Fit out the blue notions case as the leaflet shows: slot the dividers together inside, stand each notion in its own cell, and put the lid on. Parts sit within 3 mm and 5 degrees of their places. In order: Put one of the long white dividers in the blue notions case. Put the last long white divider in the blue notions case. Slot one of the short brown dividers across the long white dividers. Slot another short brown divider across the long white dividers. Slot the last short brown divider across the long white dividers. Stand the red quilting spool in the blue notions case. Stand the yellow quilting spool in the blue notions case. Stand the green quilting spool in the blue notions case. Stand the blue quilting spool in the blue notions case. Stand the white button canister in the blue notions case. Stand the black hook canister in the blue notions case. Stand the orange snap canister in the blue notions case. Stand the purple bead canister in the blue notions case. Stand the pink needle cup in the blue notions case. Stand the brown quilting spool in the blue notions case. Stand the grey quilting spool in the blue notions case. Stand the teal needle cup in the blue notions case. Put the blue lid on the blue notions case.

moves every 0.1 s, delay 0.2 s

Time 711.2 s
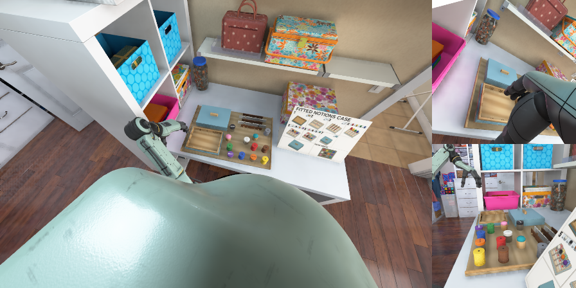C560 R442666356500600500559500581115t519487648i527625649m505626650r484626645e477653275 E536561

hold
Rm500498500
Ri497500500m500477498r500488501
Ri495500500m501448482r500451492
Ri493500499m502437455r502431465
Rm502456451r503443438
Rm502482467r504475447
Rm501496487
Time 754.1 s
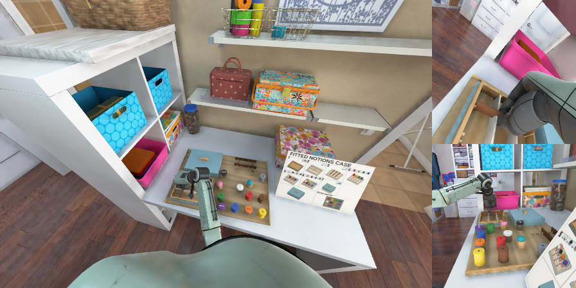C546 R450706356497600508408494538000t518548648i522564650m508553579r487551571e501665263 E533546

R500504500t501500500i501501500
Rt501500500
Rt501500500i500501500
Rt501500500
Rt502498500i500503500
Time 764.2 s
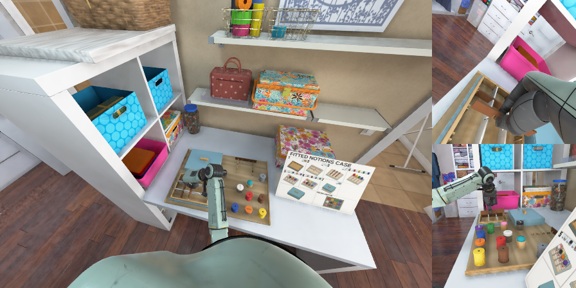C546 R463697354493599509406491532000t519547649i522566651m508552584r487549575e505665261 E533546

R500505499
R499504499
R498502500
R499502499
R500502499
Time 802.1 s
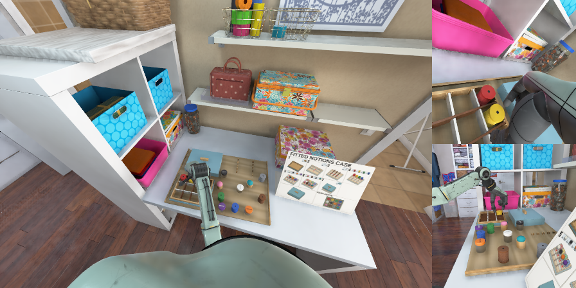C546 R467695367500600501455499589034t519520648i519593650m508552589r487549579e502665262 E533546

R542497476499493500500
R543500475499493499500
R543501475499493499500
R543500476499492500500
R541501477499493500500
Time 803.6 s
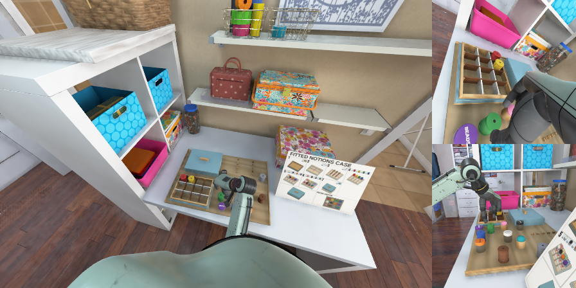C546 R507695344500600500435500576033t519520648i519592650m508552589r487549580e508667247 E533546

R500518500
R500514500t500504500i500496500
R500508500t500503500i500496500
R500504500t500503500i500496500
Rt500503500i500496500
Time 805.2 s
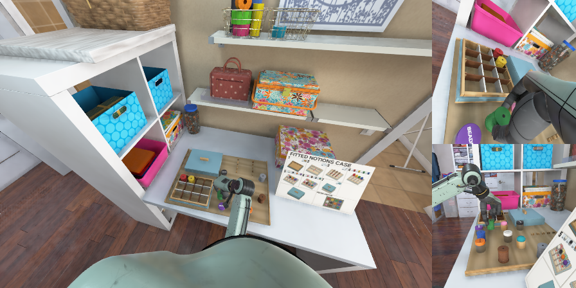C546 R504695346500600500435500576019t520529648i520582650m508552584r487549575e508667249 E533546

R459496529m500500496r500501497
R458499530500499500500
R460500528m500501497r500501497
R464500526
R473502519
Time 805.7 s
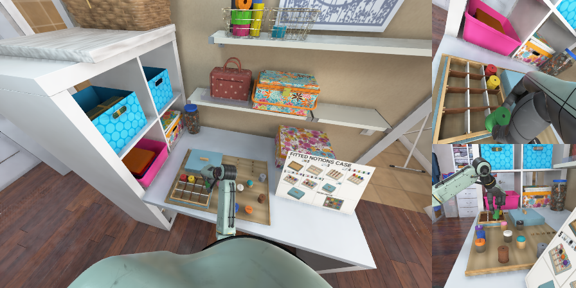C546 R484691360501600499434501575019t520529648i520582650m508553578r487550570e506665263 E533546

R483503512m500501499r500501499
R492502506
hold
hold
hold
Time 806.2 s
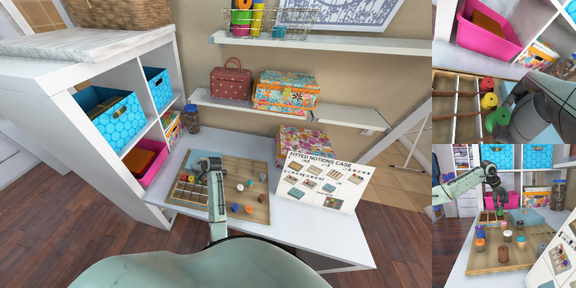C546 R473692368501600499434501575020t520529648i520582650m508554575r487551568e504663268 E533546

R501507499
R501514499501500501500
R500517500
R500517500t501508499i501492499
R500514499t500503500i500497500
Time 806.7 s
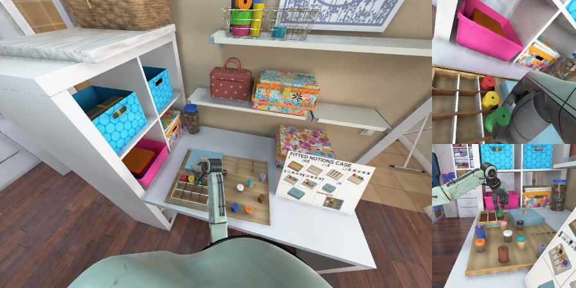C546 R473696368500600500434500575020t520529648i520582650m508554575r487551568e504664266 E533546

R500510499t500499500i500501500
R500505500
R500502500t500499500
Rt500499500i500501500
Rt500497500i499503500
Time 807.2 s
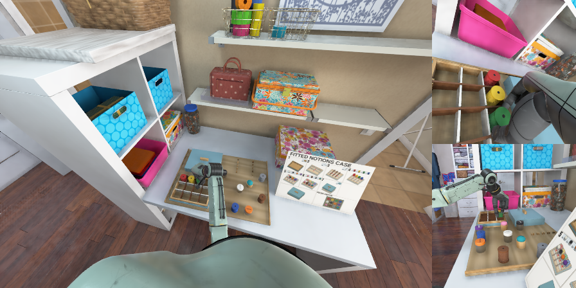C546 R473701368499600501434499575023t520527649i520583650m508554575r487551568e504664265 E533546

Rt500492500i499509500m500499504r500499503
Rt500491500i500510500m500498508r500498507
Rt500491500i500509499m500498509r500497508
R500501500i500502500m500500508r500499507
Ri500499500m500500506r500499505
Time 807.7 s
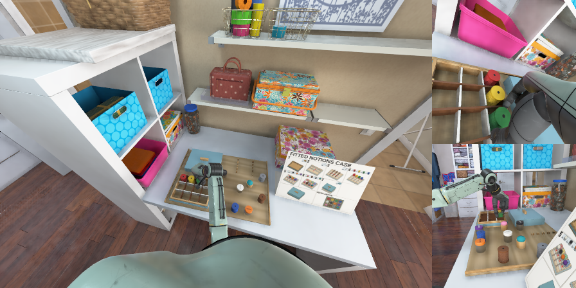C546 R473701368500600500434499575033t519520648i519592650m508552581r487550573e504664265 E533546

R500498500t500498500r500500503
R501491499t500499500i500498500
R506484496t500502500
R517482488t500504500m500500501
R528486480
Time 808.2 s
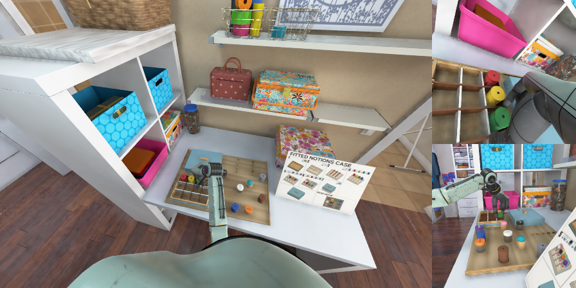C546 R473700367500600500434499575037t519516648i519592650m508552589r487548579e504664265 E533546

R534491475
R538496472499501499500
R540499470
R541500469
R542500469
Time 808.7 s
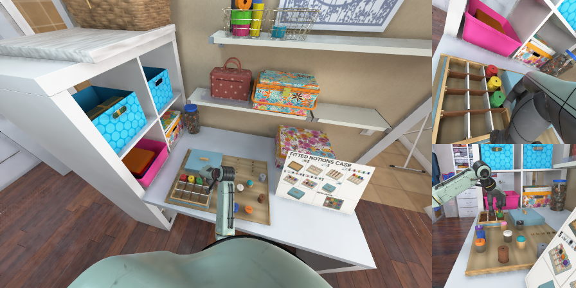C546 R488693357500600501435499576033t520520648i519592650m508552590r487549579e507666256 E533546

R542501469
R541501470
R540501471
R538501472
R532502476498500499500
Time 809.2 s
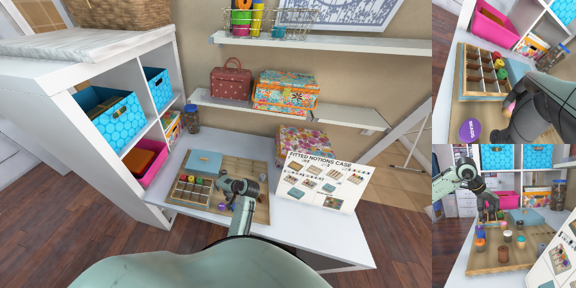C546 R513693338499600501435499576033t520520648i519592650m508552590r487549579e507667243 E533546

R523503483
R514503490
R506502496
R502501499
hold
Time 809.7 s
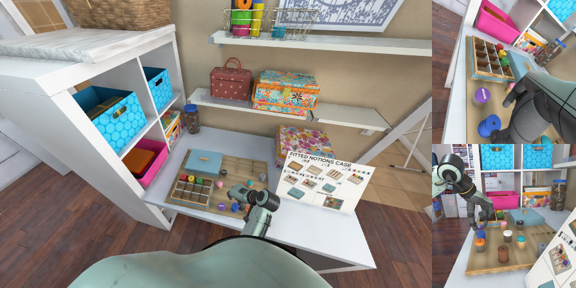C546 R526694328500600500435500576033t520520648i519592650m508552590r487549579e507667241 E533546

R500500500
R500502500
R499509500
R499515500t500502500i500497500
R499518500t500504500i500495500
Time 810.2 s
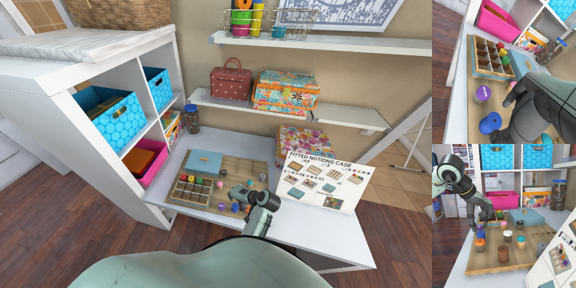C546 R527696328500600500435500576033t520520648i519592650m508552590r487549579e506667241 E533546

R500517500i500495500
R500513500t500504500i500495500
R500507500t500504500i500495500
Ri501495500
Rt500504500i501495500
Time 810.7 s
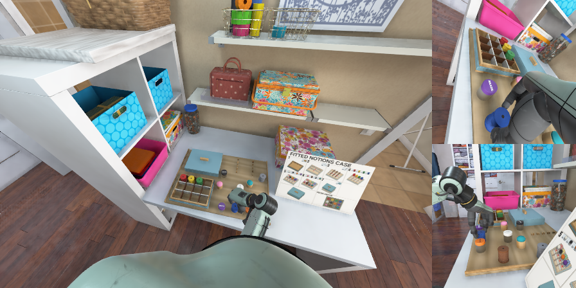C546 R526703328500600499435501576025t520525648i520585650m508552590r487549579e505667239 E533546

Rt500504500i501495500
Rt500502500i500498500
Rt500505499i500494498m500500498r500500498
Rt501509498i501491497m500499496r500500496
R500497500i501491498
R500488500t500511498i501491498m500500496r500500497
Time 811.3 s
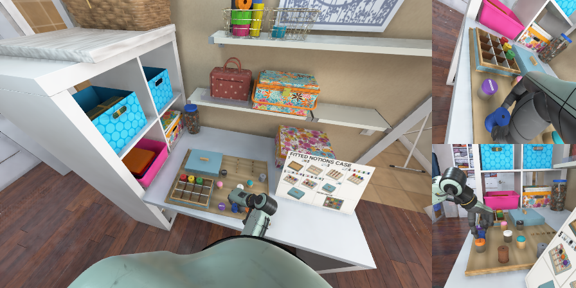C546 R526704328500600500435500576021t520527649i520581650m508552588r487549578e505667239 E533546

R498478503t500510498m500500496r500500497
R490471509i501490498m500500496r500500497
R481470518m500500496r500501497
R472478527500500500500m500500496r500501497
R465488533
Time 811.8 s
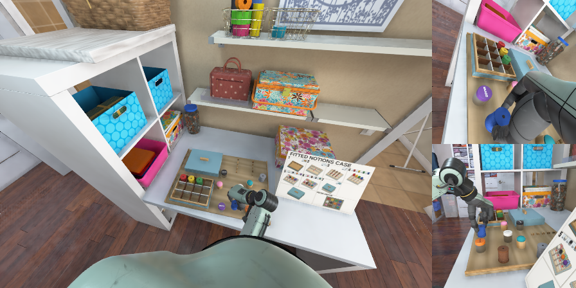C546 R523693331501600500435501576019t520528648i520581650m508551582r487549573e508667243 E533546

R461495536m500501497r500501497
R459498538501500501500
R460500538
R461501536m500502499r500501499
R464502534
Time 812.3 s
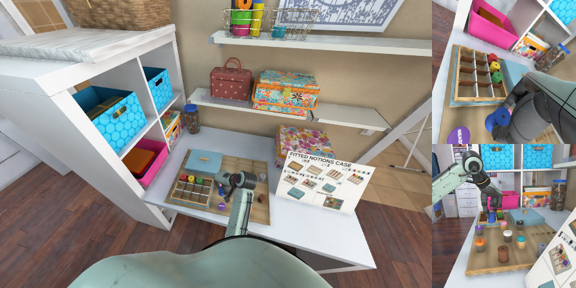C546 R503688350501600499435501576020t520528648i520581650m508553577r487550568e509666256 E533546

R469504529
R479508520
R489509511
R496506504
hold
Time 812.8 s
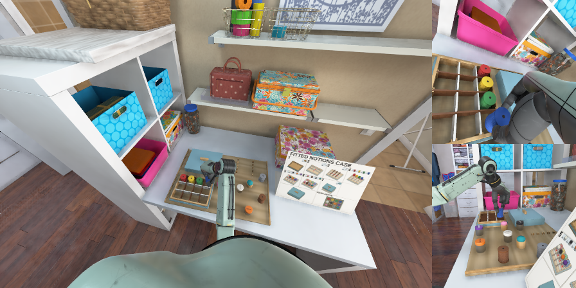C546 R487690364501600499435501576021t520528648i520581650m508554576r487551568e507664265 E533546

hold
hold
R500506499501500501500
R500512498
R501516499
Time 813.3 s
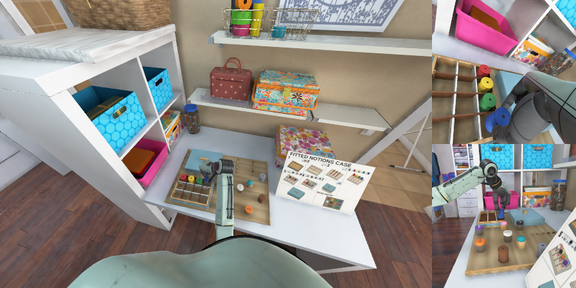C546 R486692366500600500435500576021t520528648i520581650m508554576r487551568e507664265 E533546

R501517500t501507499i501493499
R500514500t500502500i500497500
R500510499t500499500i500500499
R500505500500500500500i500501500
R500502500t500499500i500501500
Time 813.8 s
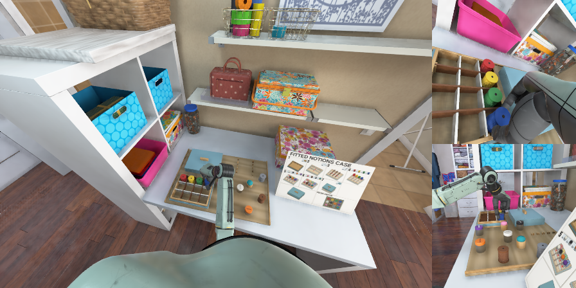C546 R486700365500600501435499576022t520527649i520582650m508554576r487551568e507665262 E533546

Ri500501500
Rt500497500i500502500
Rt500494500i500508500m500499504r500499503
Rt500494500m500499507r500498507
Rt500497500m500500507r500497508
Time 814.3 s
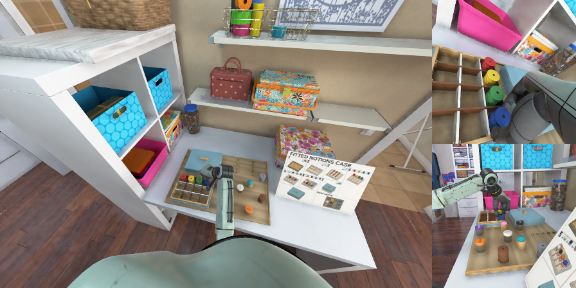C546 R486701365500600501435499576026t519525649i520585650m508554576r487551568e507665262 E533546

R500499500t500501500i500501500m499500507r500499507
R501493500t500499500i500501500m499499506r500500505
R504486499t500499500r500500503
R515483498500501500500t500499500m500500502
R528485496500502500500m500500501r500500501
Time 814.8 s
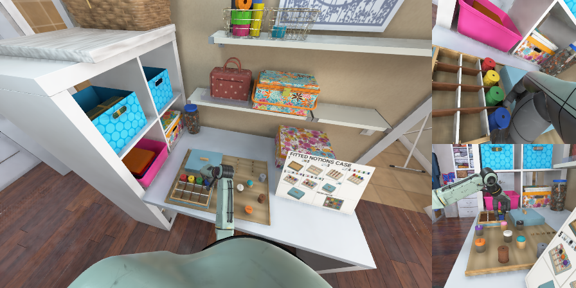C546 R486700365500600501435499576032t519521649i520591650m508553587r487549578e507665262 E533546

R537489494500503500500
R542495493499503500500m500500501
R545498493499503500500
R547499493499503499500
R547500493499503499500
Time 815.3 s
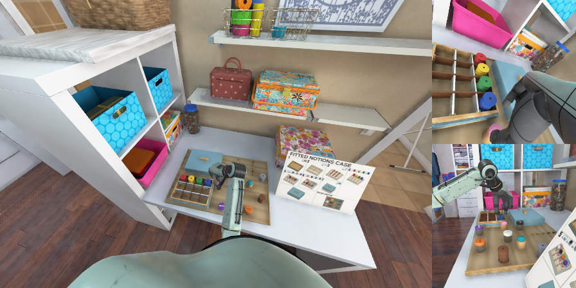C546 R505693362499600501438499579033t519520649i520592650m508552589r487549580e511665262 E533546

R547501492499504499500
R544501493500504499500
R539501494500503499500
R529502496
R518503498499501500500
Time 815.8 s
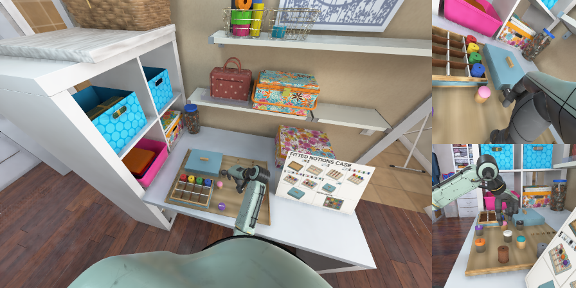C546 R528693358499600501443499582033t519520649i520592650m508552589r487549580e516665262 E533546

R508502499
hold
R500500500500500499500
hold
R500501500
